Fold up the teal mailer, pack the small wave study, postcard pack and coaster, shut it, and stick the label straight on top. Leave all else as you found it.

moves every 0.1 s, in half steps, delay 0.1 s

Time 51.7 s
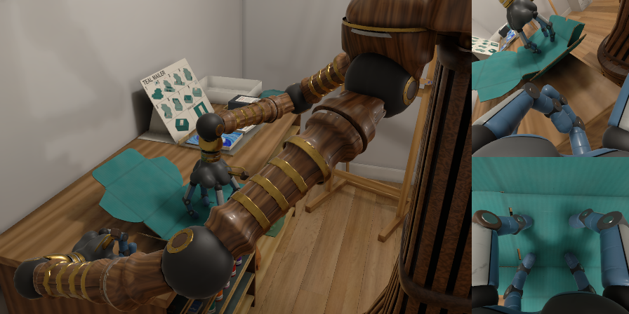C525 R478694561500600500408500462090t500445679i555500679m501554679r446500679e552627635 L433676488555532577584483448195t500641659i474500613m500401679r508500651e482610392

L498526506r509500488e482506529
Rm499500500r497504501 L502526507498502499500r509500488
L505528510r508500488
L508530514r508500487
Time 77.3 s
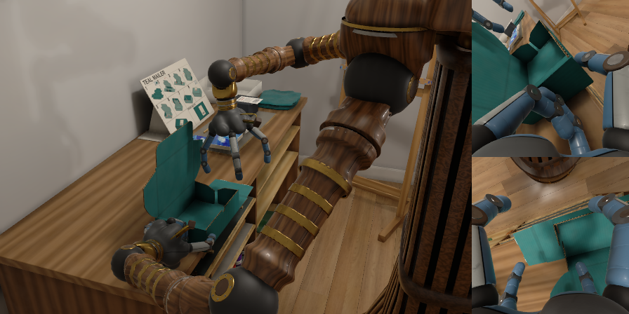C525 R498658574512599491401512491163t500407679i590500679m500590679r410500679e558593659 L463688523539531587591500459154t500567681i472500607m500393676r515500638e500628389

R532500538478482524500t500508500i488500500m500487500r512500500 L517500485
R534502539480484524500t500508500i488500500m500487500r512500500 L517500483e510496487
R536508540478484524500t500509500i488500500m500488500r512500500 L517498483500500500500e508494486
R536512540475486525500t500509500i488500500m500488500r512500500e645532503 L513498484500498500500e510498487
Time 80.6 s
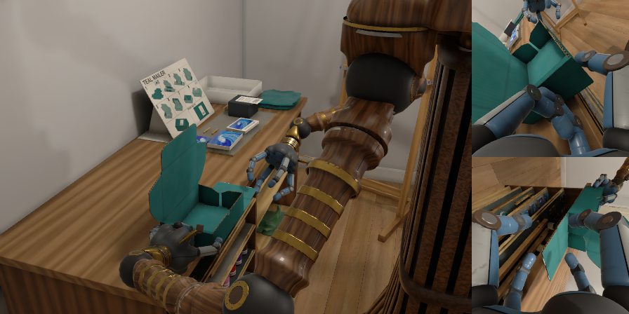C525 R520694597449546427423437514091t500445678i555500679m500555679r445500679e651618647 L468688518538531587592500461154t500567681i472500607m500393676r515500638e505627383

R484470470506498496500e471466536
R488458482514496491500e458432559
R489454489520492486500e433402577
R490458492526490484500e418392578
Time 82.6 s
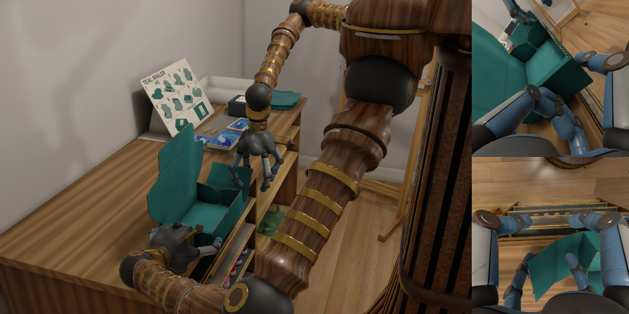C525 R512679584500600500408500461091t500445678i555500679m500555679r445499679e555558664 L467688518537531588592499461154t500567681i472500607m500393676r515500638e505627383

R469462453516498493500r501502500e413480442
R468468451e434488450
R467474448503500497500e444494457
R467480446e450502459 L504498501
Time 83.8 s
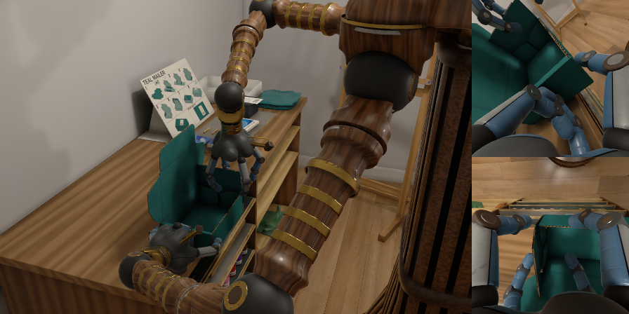C525 R496667560505599512408509461091t500445678i555500679m500555679r444501679e525554642 L467688517537531587592500461154t500567681i472500607m500393676r515500638e505626384

R515496598483500506500e615486586 L504498501497500503500
R514496596484500507500r501500499e616488576 L503496499495500502500
R512494595484500507500
R514498596483500506500r500499500 L502498501497500501500
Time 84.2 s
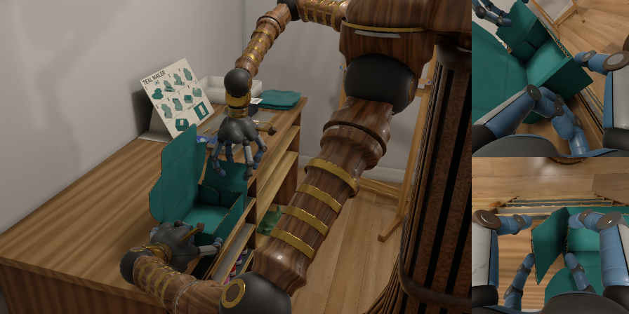C525 R499666581500600499408499460091t500445678i555500679m500555679r445502679e550551661 L467688518537534586592500461154t500567681i472500607m500393676r515500638e503625382

R516502596480500507500e627506550 L502500501497500503500
R518506597477500510500e632516541 L502498501497502503500
R517512595474502511500r500499500e633532533 L502498501495502502500
R514522589471502512500e628552524 L500498500495500502500
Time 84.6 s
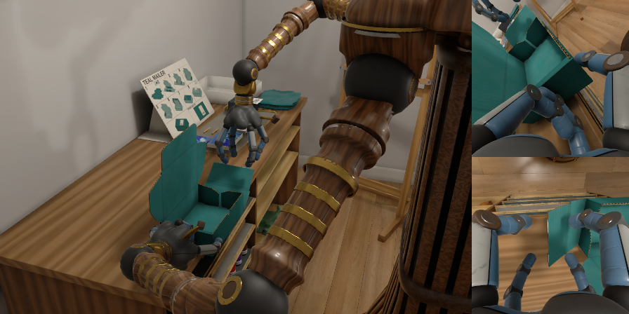C525 R502666602494599484409488461091t500445678i555500679m500555679r445501679e579552672 L467688518537537586592500461154t500567681i472500607m501393676r515500638e502623382

R510536579471500512500e609572513
R502560555474500511500e570588502 L503498499497500501500
R494578528477500510500e539600494 L503498499497500503500
R494552510487500506500
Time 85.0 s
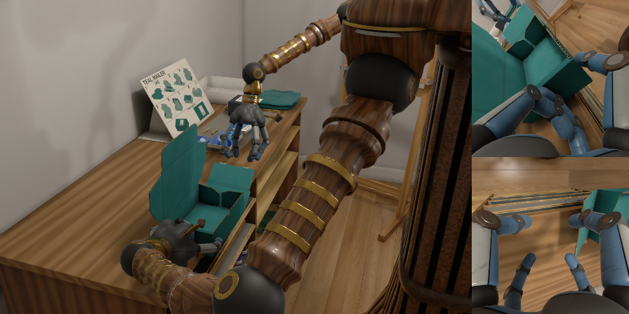C525 R503675618486592463410472466091t500445678i555500679m500555679r445500679e602566676 L468688518536539584592500461154t500567681i472500607m501393676r515500638e501621381

R499516502
hold
L501500498
R501498496500500500500
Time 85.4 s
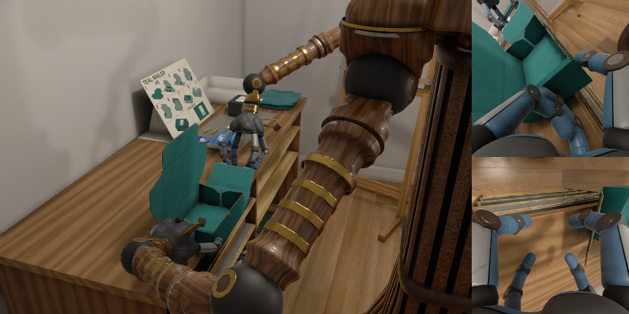C525 R502681619484589458411468467091t500445678i555500679m500555679r445500679e605574675 L468688518536540584592500460154t500567681i472500607m501393676r515500638e500621381

R501500498 L500498500498500499500
R498514493497500501500
R497536480492502503500
R494530466497502503500
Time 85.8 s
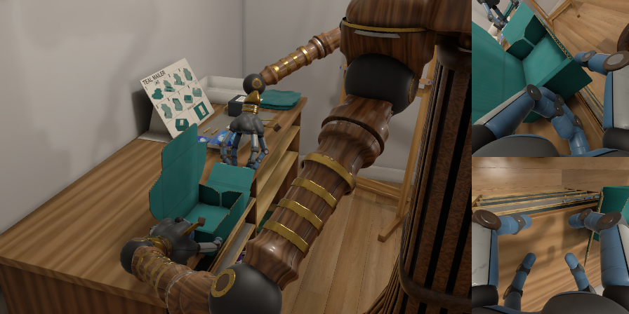C525 R502683618483589457411468468091t500445678i555500679m500555679r445500679e605576674 L467688518537540584592499460154t500567681i472500607m501393676r515500638e500620381

R489492457510502497500e452474503
R484454453520502493500
R481434450528500489500 L501500496
R479432444530500488500
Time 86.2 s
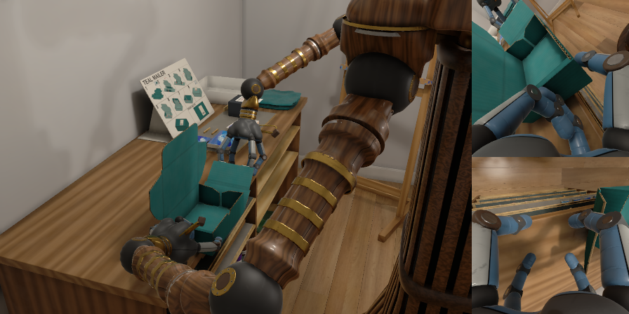C525 R499682610484591462410471467091t500445678i555500679m500555679r445500679e597573675 L467688518536540584592499460154t500567681i472500607m501393676r515500638e500620381

R477438437530500488500i501501500e375420479
R474448430529500488500e364434464
R472456424529500486500e354446450
R472468424529500488500e357462438
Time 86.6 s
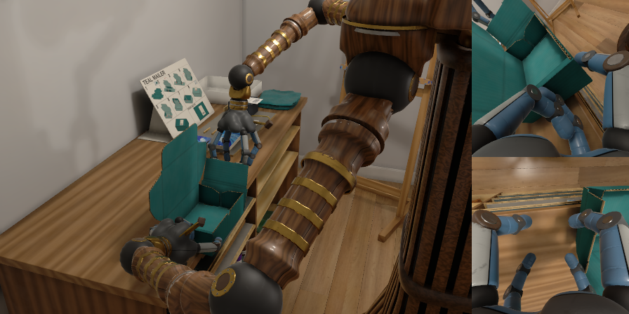C525 R494670598492598483408487463091t500445678i555500679m500555679r445500679e571555670 L467688518536540584592499460154t500567681i472500607m501393676r515500638e500620381

R471478426523498492500e377480437
R475492432513498494500e405498446
R477502437e428510455
R481516445497500501500
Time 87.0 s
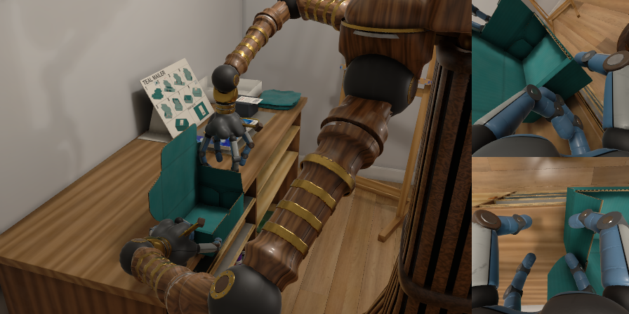C525 R488665583500600500408500461091t500445678i555500679m500555679r445500679e546550658 L467688517537540584592499460154t500567681i472500607m501393676r515500638e500620381

R483532455492500503500
R489546468484500507500i502501500
R495556481479500509500m502502500
R499564491482500508500e526562517
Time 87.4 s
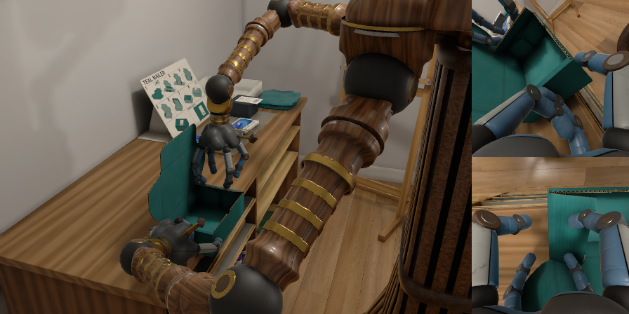C525 R484671572498600495408496461089t500445678i554499679m499554678r445500679e539558654 L467688517536540584592499461154t500567681i472500607m501393676r515500638e500620381

R501564496494500504500
R504560501510500497500m502503501
R505552504521500491500i499500500
R503538508523500492500m500501501
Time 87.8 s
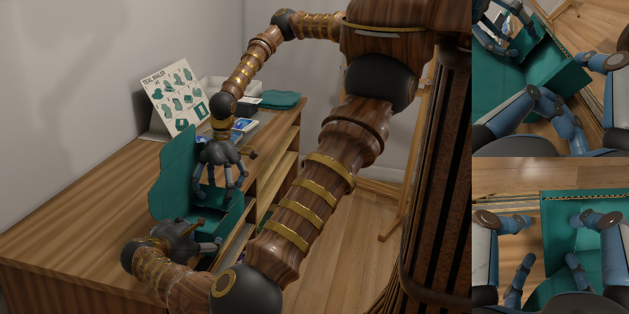C525 R483685571496599490408492461091t500445678i556500679m501556678r445500679e540568654 L468688518536540584592499461154t500567681i472500607m500393676r515500638e500620381

R502516505i499499500
R505502504505500498500m499499500
hold
R504498501500500500500m498498500
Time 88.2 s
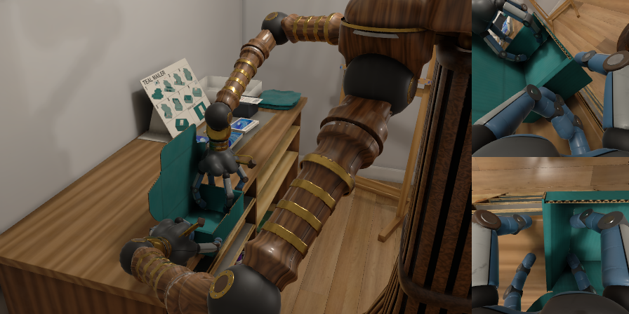C525 R484690572500600500408500461093t500445678i556501679m502558679r445500679e534570649 L467688518537540584592499460154t500567681i472500607m501393676r515500638e500620381

R502500501t500502500i500499500m498499500r503500500
Rt500504500r505500500
hold
Rt500504500r505500500
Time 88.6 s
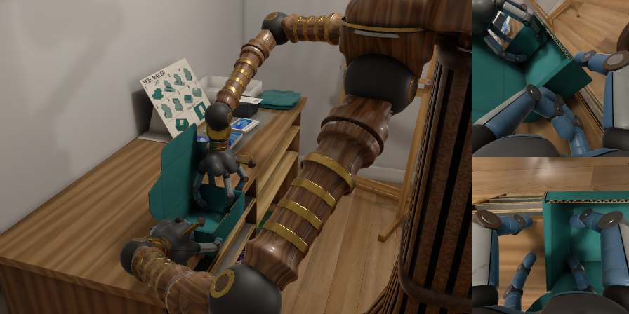C525 R484690572500600500408500461091t500447678i556500679m501557679r447500679e534570649 L467688518537540584592499460154t500567681i472500607m501393676r515500638e500620381

Rt500504500r505500500
Rt500504500r505500500
Rt500504500r505500500
Rt500504500r505500500
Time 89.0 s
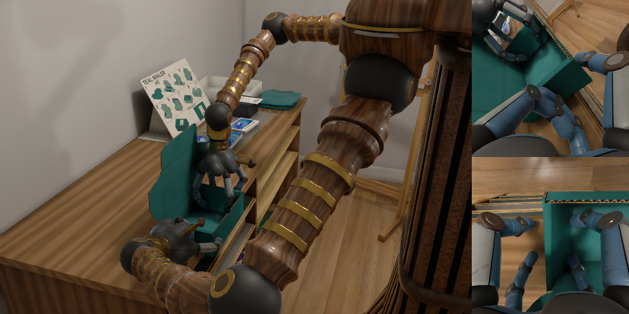C525 R484690572500600500408500461086t500452678i556500679m501557679r453500679e534570649 L467688518537540584592499460154t500567681i472500607m501393676r515500638e500620381

Rt500504500r505500500
Rt500504500r505500500
Rt500504500r505500500
Rt500504500r505500500
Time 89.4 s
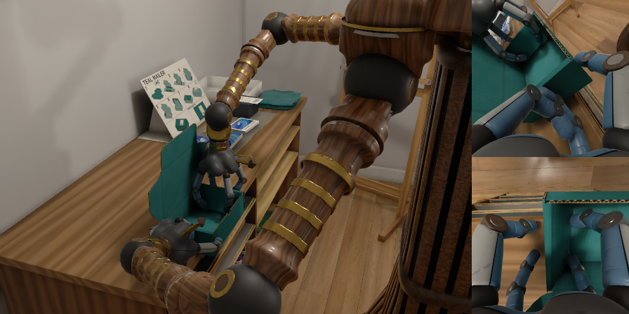C525 R484690572500600500408500461081t500457678i556500679m501557679r459500679e534570649 L467688518537540584592499460154t500567681i472500607m501393676r515500638e500620381

Rt500504500r505500500
Rt500504500r505500500
Rt500504500r505500500
Rt500504500r505500500
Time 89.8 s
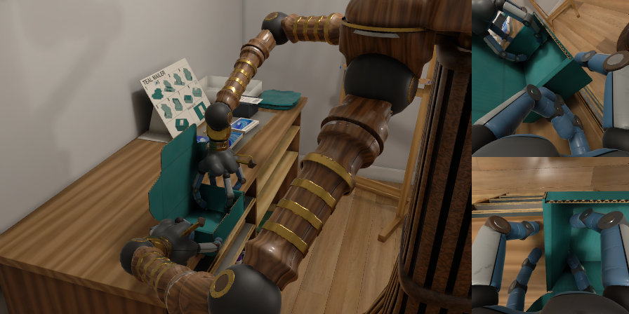C525 R484690572500600500408500461076t500462678i556500679m501557679r464500679e534570649 L467688518537540584592499460154t500567681i472500607m501393676r515500638e500620381

Rt500504501r505500500
Rt500504501r505500500
Rt500504500r505500500
Rt500506500r505500500
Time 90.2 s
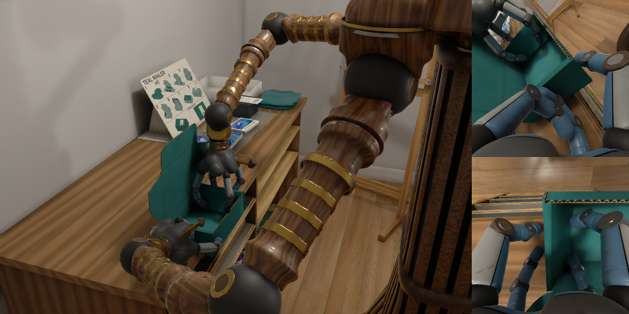C525 R484690572500600500408500461071t500467679i556500679m501557679r470500679e534570649 L467688518537540584592499460154t500567681i472500607m501393676r515500638e500620381

Rt500506500r505500500
Rt500505500r505500500
Rt500505500r505500500
Rt500505500r506500500
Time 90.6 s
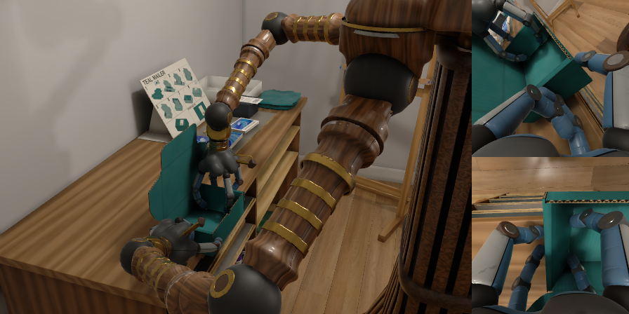C525 R484690572500600500408500461064t500474679i556500679m501557679r475500679e534570649 L467688518537540584592499460154t500567681i472500607m501393676r515500638e500620381

Rt500505500r503500500
Rt500506499r500500499
Rt500509495i485500497m499483496r515500492
Rt500518488i469500490m499467489r529501481
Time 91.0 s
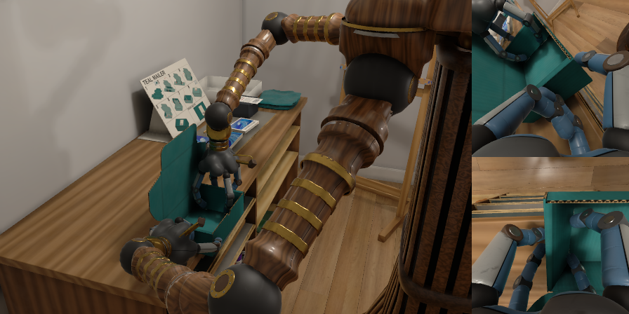C525 R484690572500600500408500461060t500478679i556500679m501558679r478500680e534570649 L467688518537540584592499460154t500567681i472500607m501393676r515500638e500620381

Rt500524483i459500483m499457482r538501473
R501494498i472499488m499471487r530502478
R503492499t500518488i480494491m495479491
R501492496i488491495m492488495
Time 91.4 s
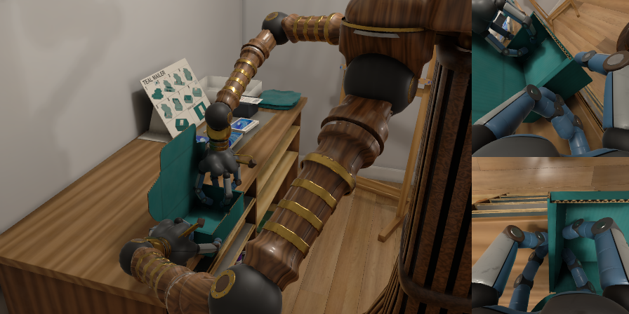C525 R484690573500600500408500461028t500487674i533505672m505534672r489498674e534570650 L467688517537540584592499460154t500567681i472500607m501393676r515500638e500620381

R501492496i491491497m491492497r527501479e493494495
R502492494t500514490i491493496m492492497r529501477e493494495
R502492494r529500477e493494495
R502492494i493493497m492494498
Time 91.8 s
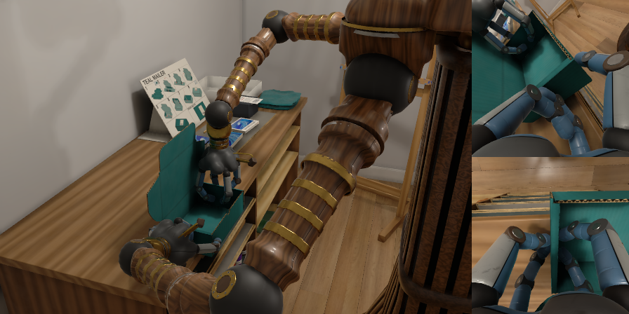C525 R484689573500600500408500461019t500490672i528502671m502528671r491500673e534568650 L467688517536540584592499461154t500567681i472500607m502393676r515500638e500620381

R500492494i493495497m495493497r525500481
R500502494
R500512494i493496496
R502518494
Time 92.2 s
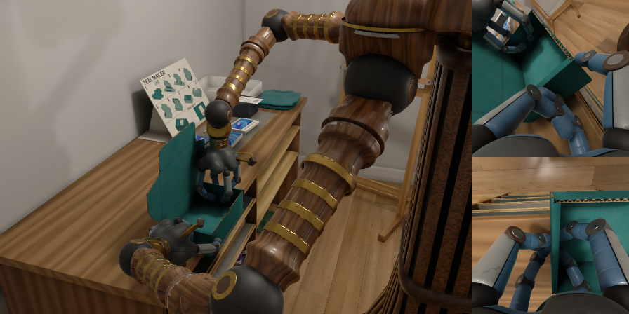C525 R484689573500600501408500461017t500490672i526500671m500526670r491500673e534568649 L467688517536540584592500461154t500567681i472500607m502393676r515500638e501620381

R502518494r527500479
R501518496i494496497r527500478
R502522494t500517491i490497496m497490496r530499480
R502522494i488500494m500487493
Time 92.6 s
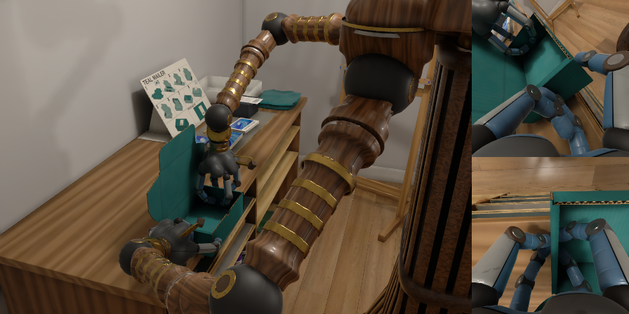C525 R484692573500600500408500461016t500490672i526500670m500526670r491501672e534570649 L467688517537540584592499460154t500567681i472500607m500393676r515500638e500620381

Rt500517490m500487494
Rt500517488i489499495r530499478
Rt500517488m498489495
Rt500513492i493498497m498492497r523499484
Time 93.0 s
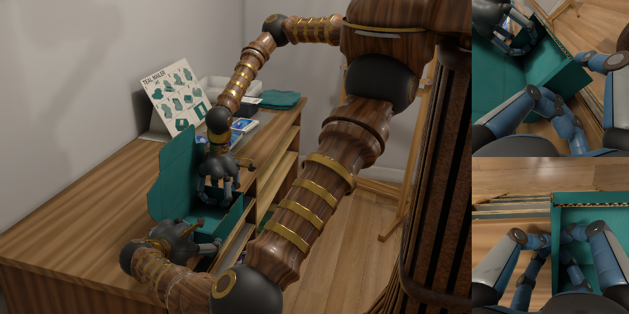C525 R484693573500600500408500461012t500491674i523503669m503523669r492501674e534571649 L467688517537540584592499461154t500567681i472500607m500393676r515500638e500620381

R502506494t500504497i498499499m499498499r509500495
R502502494t500499500i501500500m500501500r500500501
R501500496t500499500i502499500m500502500r499500500
R501496496t500499499i503499500m500502500r499500499
R501490496t500499499m499503501r499501499
R501482496t500493500i508499503m499508503r493501500e496488499
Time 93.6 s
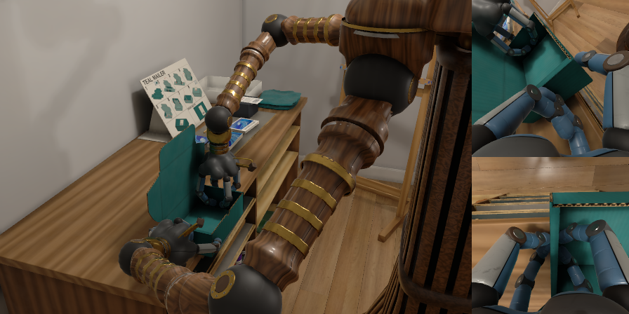C525 R484693573500600500408500461018t500488675i525502669m503525669r488500676e534571649 L467688517537540584592499460154t500567681i472500607m500393676r515500638e500620381

R501454496t500481501i520499506m498520506r477501501e497468501
R501422498t500471502i528499508m498527507r464501501e503448508
R502408501t500468502i530499506m498530506r461500501e507442509
R501410509500498500500t500474502i527499504m499527504r473500502e513442511 L499500502e494500504
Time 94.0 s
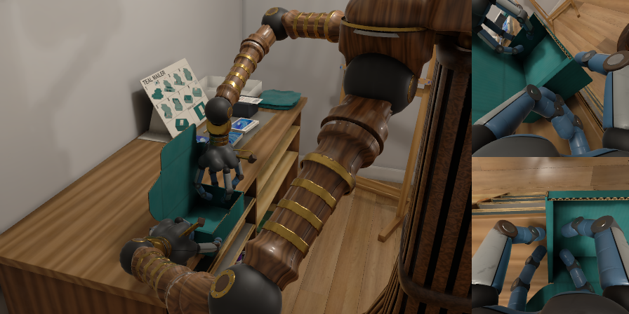C525 R484683573500600500408500461053t500469676i542501675m501542675r469500676e534564650 L467688518536540584592499461154t500567681i472500607m501393676r515500638e500620381

R495428535500490500500t500481502i524499502m499524502r483500502e523446518 L481500510
R486448563500480500500t500484502i522500501m500522501r486500502 L461498517499498502500
R480470584498474499500t500483501i521500500m500521500r485500501 L455498521
R480486595499470497500t500482500i520500500m500520500r483500500 L453498520
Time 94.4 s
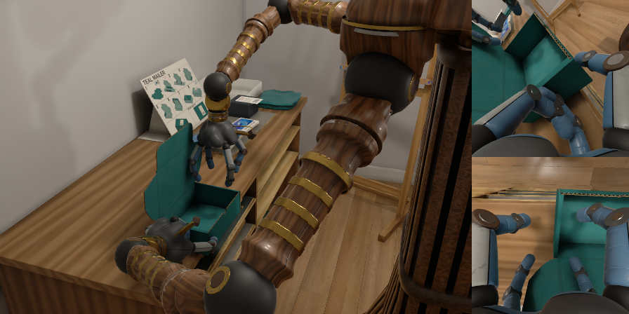C525 R483668577499600500410500456108t500442679i570500679m500569679r442500678e540552654 L464688519536540584592499460154t500567681i472500607m501393676r515500638e497620384

R481492598500470500500t500486500i515500500m500515500r485500500 L453498520
R479492597502470501500i507500500m500507500e537490521 L453498520499496502500e468502533
R479492597502470501500i500500499m500500499e530490516 L454498519e468500533
R480492595500470500500i497500500m500497500e528496515 L455498517e469500535
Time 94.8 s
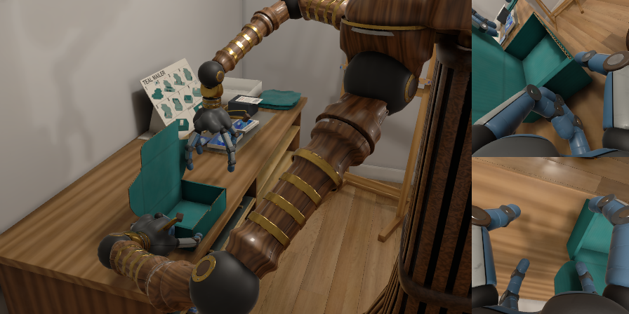C525 R477665601500600500424500435151t500422679i593500679m500593680r422500679e550549661 L452688524536540584592499461154t500567681i472500607m501393676r515500638e491621391

R479494597500470500500i496500500m500496500e526502515 L454498519e470500538
R479494597502470501500i496500500m500496500e523506511 L456500519499496502500e473500537
R480492595502470501500i495500500m500495500e518506509 L474500511
R480492595502470501500i495500500m500495500e516510508
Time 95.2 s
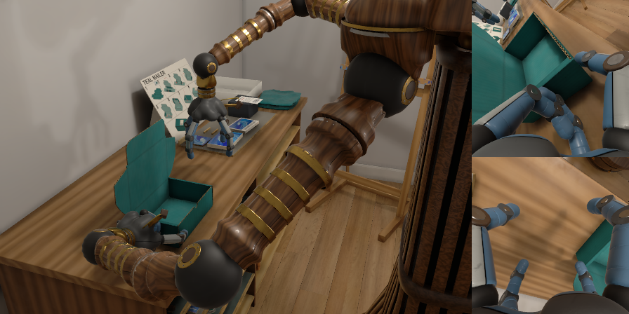C525 R472664622500600500441500419148t500421679i589500679m500589679r420500679e557549664 L442688528535541585593499462154t500567681i472500607m501393676r515500638e485621398

R478492595501470503500i495500500m500495500e512514507 L503498499
R481494587501472503500i495500500m500495500e505516504
R490496554502482501500i495500500m500495500
R497498518
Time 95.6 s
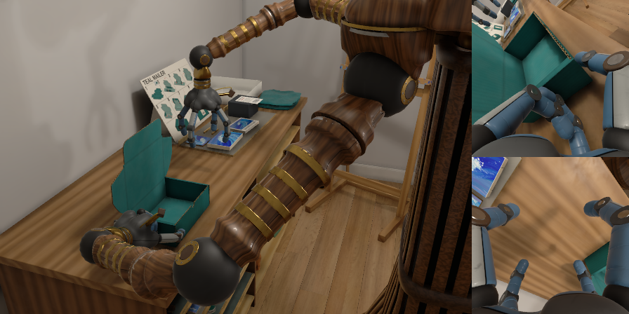C525 R467663642500600499461499408143t500421679i583500679m500583679r420500679e561551666 L441688528534541585593499463154t500567681i472500607m501393676r515500638e485621399

hold
hold
hold
R503498499
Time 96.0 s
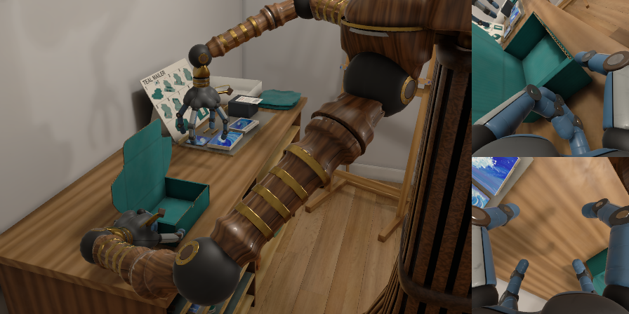C525 R467663645500600500464500407140t500421679i580500679m500580679r420500679e561551666 L441688528534541585593499463154t500567681i472500607m501393676r515500638e485621399

Rt500493501i508500501m500493500r516500500
Ri516500498r506500503
Rt500493501i517500498m500494500r506500503
Rt500493501i517500497r516500499
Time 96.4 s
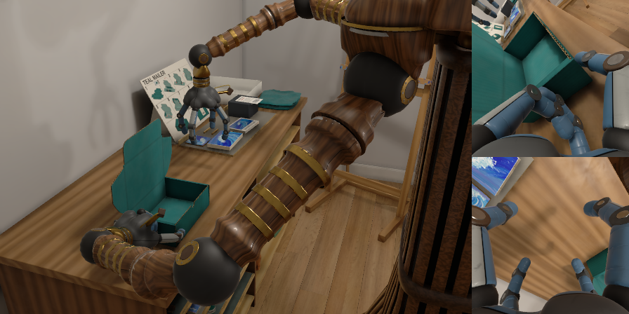C525 R467663645500600500464500407140t500415680i587500679m500575679r429500680e561551666 L441688528534541585593499463154t500567681i472500607m501393676r515500638e485621399

Rt500493501i516500496r516500499
Rt500492500i516500495r516500498
Rt500492500i516500494r516500497
Rt500491499i516500493r516500496
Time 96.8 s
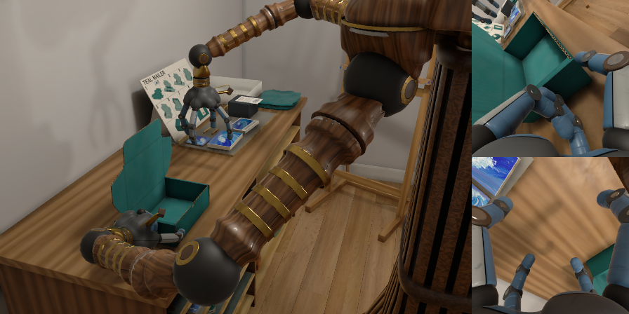C525 R467663645500600500464500407147t500407681i607500675m500573679r443500680e561551666 L441688528534541585593499463154t500567681i472500607m501393676r515500638e485621399

Rt500492499i515500493r516500496
Rt500492499i512500495r515500495
Rt500492498i508500496r515500494
Rt500493499i507500498r514500494
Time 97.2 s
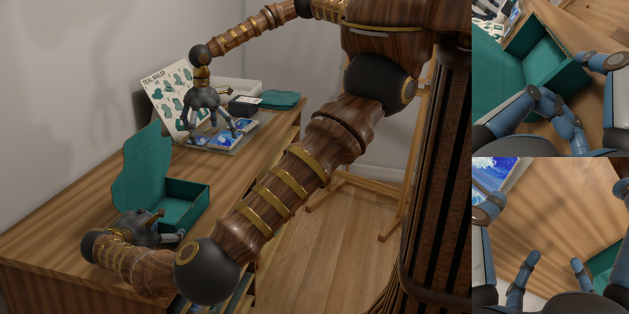C525 R467663645500600500464500407158t500396680i625500667m500573679r461500675e561551666 L441688528534541585593499463154t500567681i472500607m501393676r515500638e485621399

Rt500494499i506500497r514500493
Ri506500498r513500493 B500497500
Rt500499500i506500497r513500492 B500487500
Rt500501500i506500497r513500492 B500473501
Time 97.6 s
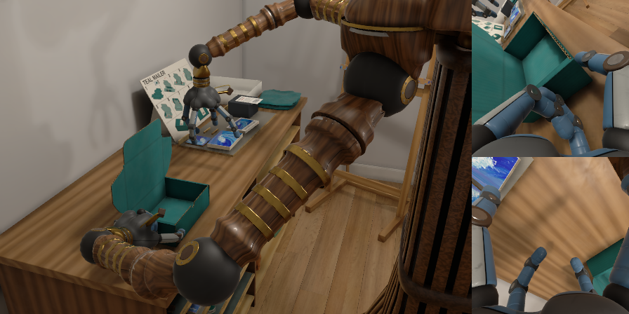C525 R467663645500600500464500407166t500388679i633500664m500573679r478500667e561551667 L441688528534541585593499463154t500567681i472500607m501393676r515500638e485621399

Rr512500491 B500460501
Rr512500491 B500450500
Rr511500490 B500444500
Rr510500490 B500442501
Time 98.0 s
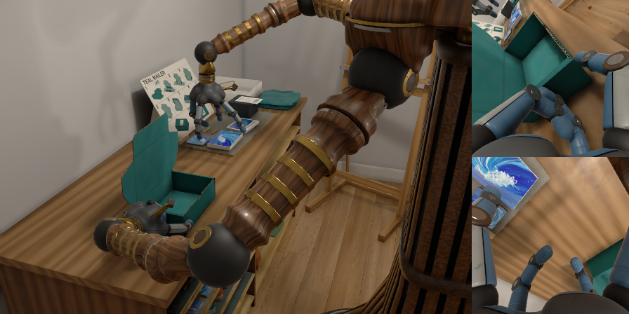C525 R473663660500600500464500407165t500389679i639500662m500573679r493500657e567551682 L446688543534541585593499463154t500567681i472500607m501393676r515500638e491621414

Rr510500490 B500444501
Rt500499500r509500489 B501450501
Rr509500489 B501459500
Rr508500489 B500470500
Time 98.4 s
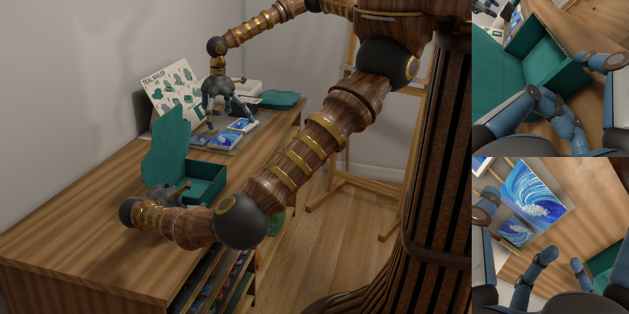C525 R481663683500600500464500407165t500388679i639500661m500573679r505500645e575551704 L455688566533541585593500464154t500567681i472500607m501393676r515500638e500621436

Rr507500488 L500500496502502501500 B499484500
Rr507500488 L500498494
Rr506500489 L500498494500500500500
Rr506500491
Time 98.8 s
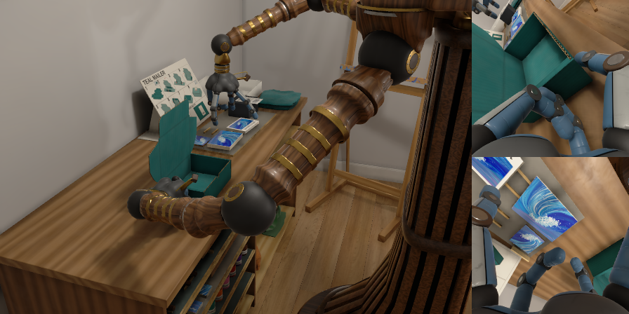C525 R484663690500600500464500407166t500387679i639500661m500573679r514500631e578551712 L458688574534540585593500463154t500567681i472500607m501393676r515500638e503621444

Rr506500491
Rr506500492
Rr505500492 L504498501
Rr504500493
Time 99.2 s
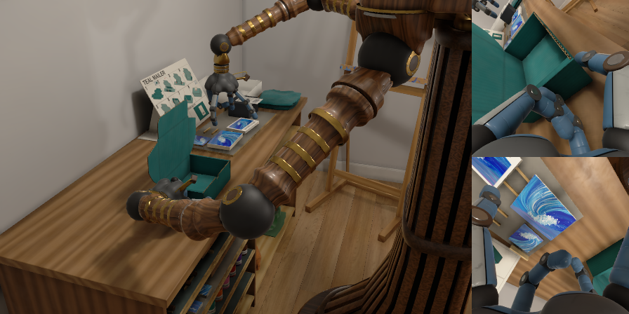C525 R484663689500600500464500407166t500387679i639500661m500573679r522500620e578551712 L458688573534540585593499463154t500567681i472500607m501393676r515500638e503621444

hold
hold
R504536500t500498499 L501498498500500500500
R506572502
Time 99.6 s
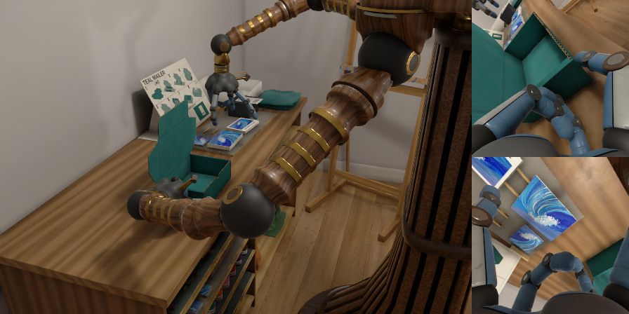C525 R484663690500600500464500407166t500387679i639500661m500573679r525500614e578551712 L458688573534540585593499463154t500567681i472500607m501393676r515500638e503621444

R506582502t500498499e481554493
R504570501e484544492
R504558500e486540492 Le498502506
R503550497e484538492
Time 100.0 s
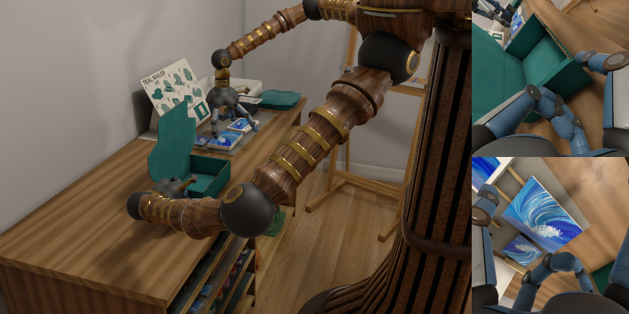C525 R484678690500600500464500407168t500385678i639500661m500573679r525500613e576561711 L458688573534540585593499463154t500567681i472500607m501393676r515500638e503620444

R503544499e484536492
R500536500e490528492
R503522499
hold
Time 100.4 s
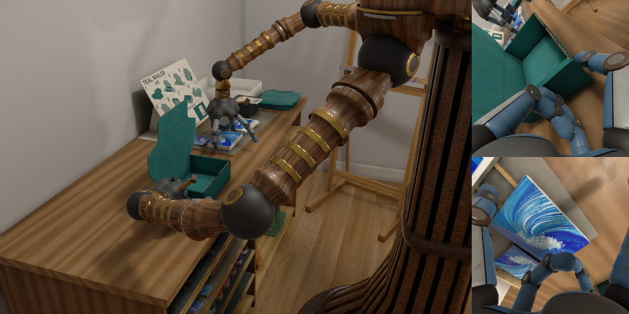C525 R484689690500600500464500407168t500385678i639500661m500573679r526500613e574567710 L458688573534540585593499463154t500567681i472500607m501393676r515500638e503621444

hold
hold
hold
hold
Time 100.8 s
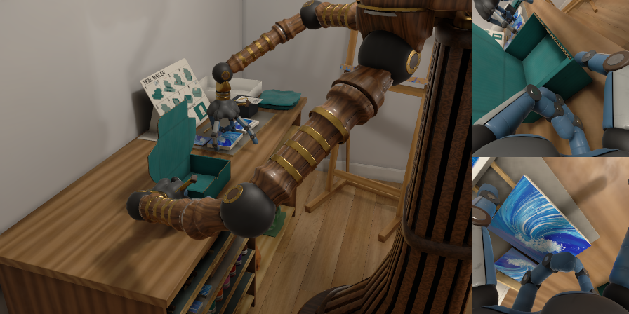C525 R485690690500600500464500407168t500385678i639500661m500573679r526500613e574568710 L458688573534540585593499463154t500567681i472500607m501393676r515500638e503621444

hold
R504498501
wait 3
R501498498t500504501m500492500
hold
